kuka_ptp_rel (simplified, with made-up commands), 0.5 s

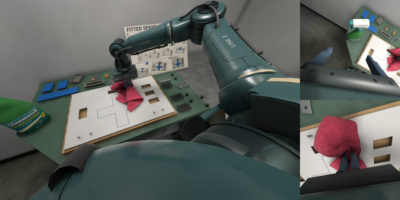R joints 106 30 -117 89 -75 72 -117, 505 -150 41, 0 -1 -100, -17 -99 1, 9. L joints 140 68 -99 120 -80 99 -122, 396 302 310, 46 7 -88, 14 -99 -1, 105. Torso joints 305. Base. Head -31 49. Camera 95 -40 417, 56 -34 -76, -52 -86 0

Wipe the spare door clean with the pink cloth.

R: PTP_REL {A1 -3.97, A2 -19.95, A3 3.18, A4 -17.59, A5 3.74, A6 2.10, A7 2.94}
R: GRIP(4.2)
L: PTP_REL {A1 -0.08, A2 0.15, A3 -0.06, A4 0.14, A5 -0.10, A6 -0.10, A7 -0.01}
SET_torso({t1 1.0})
